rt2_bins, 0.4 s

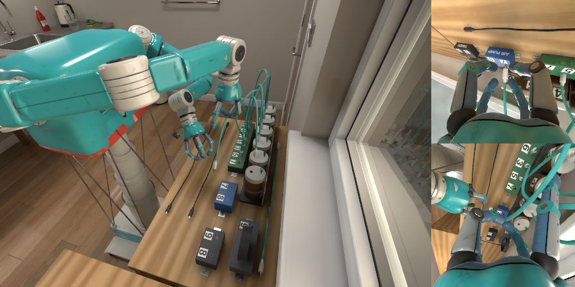R 478 51 266, -3 1 -100, 91 -41 -3, 1, tips 0 -6 112, 83 0 119, 0 8 112, -75 0 122. L 403 -17 124, 48 -43 -76, -42 65 -64, 30, tips 0 22 121, 22 0 120, 0 -21 121, -21 0 121. Base. Camera 628 -539 672, -24 72 -66, 96 29 -4

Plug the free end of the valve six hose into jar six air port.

0 128 128 128 128 128 128 255 128 128 128 128 128 128 128 128 128 128 128 128 156 119 119 128 128 129 173 128 138 132 141 128 134 128 114 134 114 128 134 128 128 128
